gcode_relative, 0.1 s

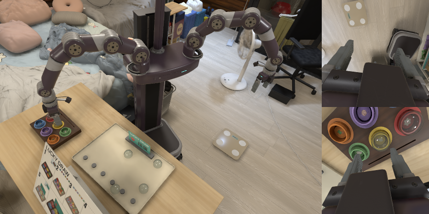R 26 -670 98, 0 -1 -100, -100 6 0, 65. L 397 502 193, 0 0 -100, 0 -100 0, 94. Base. Camera 933 -576 1023, -58 37 -73, 48 87 7

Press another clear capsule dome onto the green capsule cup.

T1 G91 G1 X17.9 Y14.7 Z-0.3 A-0.1 B0.0 C2.6 S65.3
T2 G91 G1 X0.3 Y-0.1 Z-0.1
